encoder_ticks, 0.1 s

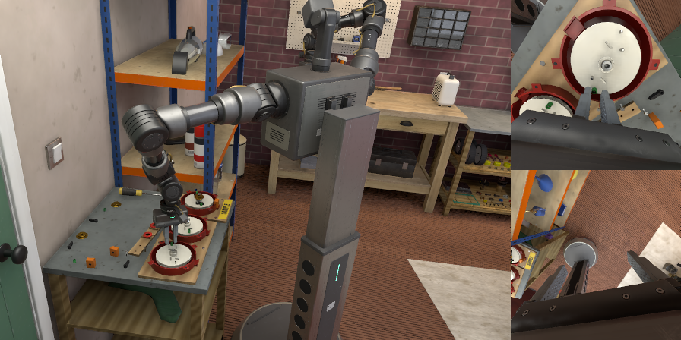R joints -29 137 39 127 -64 31 162, 411 -343 452, 0 0 -100, 0 -100 0, 110. L joints 41 91 -102 121 -32 -26 -88, 174 518 67, 0 0 -100, 23 97 0, 18. Torso joints 921. Base. Camera -910 1109 949, 67 -60 -44, -63 -77 7
1719,3608,2497,3489,1324,2402,3889,110,2512,3087,883,3428,1683,1747,1044,18,921,0,0,2048

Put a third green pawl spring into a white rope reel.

1718,3609,2497,3488,1324,2403,3890,110,2533,3114,915,3401,1640,1805,1016,25,921,0,0,2048
